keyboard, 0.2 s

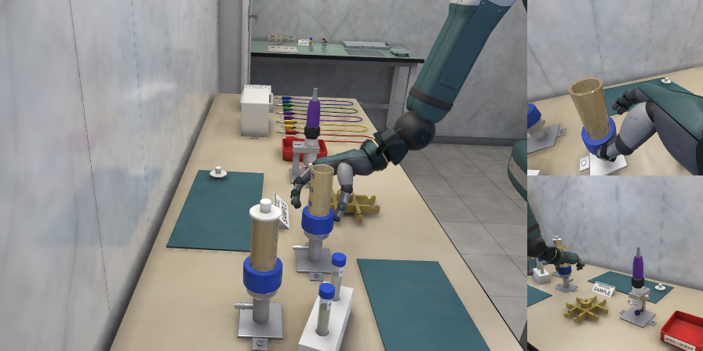R 111 406 765, -41 71 -57, -81 1 59, 70, tips 10 1 123, 21 86 125, 4 86 125. Base. Camera 514, 2 41 91, 100 -4 0

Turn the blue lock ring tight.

> s4 x16 thumb 2 3 -1
